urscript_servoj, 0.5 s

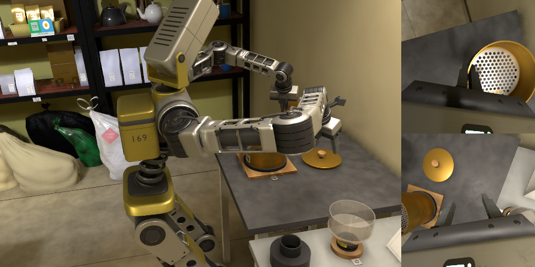R joints 108 43 -105 103 -90 64 -147, 516 -141 985, 35 19 -92, 47 -88 0, 62. L joints 105 37 -112 85 80 -85 107, 551 271 945, 21 35 -91, 86 -52 0, 5. Torso joints 379. Base. Camera -48 -1076 1566, 15 88 -45, 98 -20 -6
servoj([1.8826, 0.7530, -1.8320, 1.7919, -1.5767, 1.1228, -2.5722]) # right
rq_move(111) # right
servoj([1.8313, 0.6372, -1.9576, 1.4844, 1.3969, -1.4804, 1.8708]) # left
rq_move(244) # left
set_torso([0.379])
set_base([0.000, 0.000, 0.0000])

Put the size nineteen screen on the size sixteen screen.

servoj([1.8819, 0.7535, -1.8332, 1.7939, -1.5796, 1.1214, -2.5700]) # right
servoj([2.0031, 0.7001, -1.8729, 1.8793, 1.5103, -1.6455, 2.0341]) # left
rq_move(254) # left
set_torso([0.380])
set_base([0.000, 0.000, -0.0001])
